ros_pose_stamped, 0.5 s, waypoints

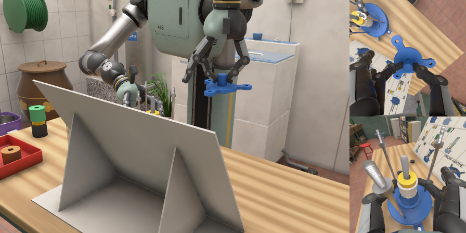R 447 292 110, 6 94 -34, 100 -6 0, 38, tips 0 -29 144, 23 77 145, 0 27 146, -23 87 141. L 397 493 259, -1 0 -100, -68 73 1, 15, tips 0 18 144, 23 -77 145, 0 -15 146, -23 -81 144. Camera 969 977 438, -62 -70 -35, -75 66 2
right_pose: {position: {x: 0.4467, y: 0.2917, z: 0.1095}, orientation: {x: -0.597, y: -0.562, z: -0.419, w: 0.390}}
right_gripper: {position: 0.0384}
right_thumb: {thumb_x: 0.0000, thumb_y: -0.0293, thumb_z: 0.1445}
right_index: {index_x: 0.0230, index_y: 0.0773, index_z: 0.1451}
right_middle: {middle_x: 0.0000, middle_y: 0.0268, middle_z: 0.1463}
right_ring: {ring_x: -0.0230, ring_y: 0.0872, ring_z: 0.1411}
left_pose: {position: {x: 0.3966, y: 0.4927, z: 0.2586}, orientation: {x: 0.364, y: -0.931, z: -0.002, w: 0.005}}
left_gripper: {position: 0.0153}
left_thumb: {thumb_x: 0.0000, thumb_y: 0.0179, thumb_z: 0.1440}
left_index: {index_x: 0.0230, index_y: -0.0775, index_z: 0.1448}
left_middle: {middle_x: 0.0000, middle_y: -0.0151, middle_z: 0.1462}
left_ring: {ring_x: -0.0230, ring_y: -0.0806, ring_z: 0.1445}

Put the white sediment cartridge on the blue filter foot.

right_pose: {position: {x: 0.4463, y: 0.2915, z: 0.0662}, orientation: {x: -0.598, y: -0.564, z: -0.418, w: 0.387}}
right_gripper: {position: 0.0230}
right_thumb: {thumb_x: 0.0000, thumb_y: -0.0132, thumb_z: 0.1395}
right_index: {index_x: 0.0230, index_y: 0.0771, index_z: 0.1452}
right_middle: {middle_x: 0.0000, middle_y: 0.0018, middle_z: 0.1373}
right_ring: {ring_x: -0.0230, ring_y: 0.0875, ring_z: 0.1410}
left_pose: {position: {x: 0.3967, y: 0.4926, z: 0.2588}, orientation: {x: 0.364, y: -0.931, z: -0.002, w: 0.005}}
left_gripper: {position: 0.0007}
left_thumb: {thumb_x: 0.0000, thumb_y: 0.0006, thumb_z: 0.1368}
left_index: {index_x: 0.0230, index_y: -0.0776, index_z: 0.1447}
left_middle: {middle_x: 0.0000, middle_y: 0.0156, middle_z: 0.1293}
left_ring: {ring_x: -0.0230, ring_y: -0.0805, ring_z: 0.1445}
